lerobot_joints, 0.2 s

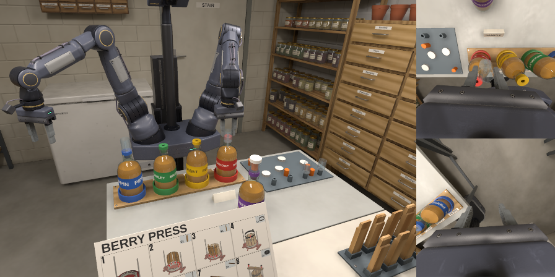R joints -18 9 -75 91 -2 70 -26, 280 -542 1032, 0 0 -100, -49 -87 0, 60. L joints -40 17 -24 106 -14 64 17, 400 144 1011, 0 1 -100, -10 -99 -1, 35. Torso joints 493. Base. Camera 1269 -271 1447, -84 32 -43, 34 94 2
{"right_j1.pos": -17.8, "right_j2.pos": 9.3, "right_j3.pos": -75.0, "right_j4.pos": 90.9, "right_j5.pos": -2.4, "right_j6.pos": 70.1, "right_j7.pos": -25.6, "right_grip.pos": 55, "left_j1.pos": -39.8, "left_j2.pos": 17.3, "left_j3.pos": -24.3, "left_j4.pos": 105.9, "left_j5.pos": -14.1, "left_j6.pos": 64.4, "left_j7.pos": 16.9, "left_grip.pos": 32, "t1.pos": 492.5, "forward.pos": 0.0, "left.pos": 0.0, "turn_left.pos": 0.0}

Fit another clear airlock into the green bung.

{"right_j1.pos": -17.7, "right_j2.pos": 9.4, "right_j3.pos": -75.0, "right_j4.pos": 90.9, "right_j5.pos": -2.3, "right_j6.pos": 70.1, "right_j7.pos": -25.6, "right_grip.pos": 55, "left_j1.pos": -44.5, "left_j2.pos": 18.5, "left_j3.pos": -20.7, "left_j4.pos": 103.0, "left_j5.pos": -12.7, "left_j6.pos": 68.8, "left_j7.pos": 20.0, "left_grip.pos": 27, "t1.pos": 492.5, "forward.pos": 0.0, "left.pos": 0.0, "turn_left.pos": 0.0}
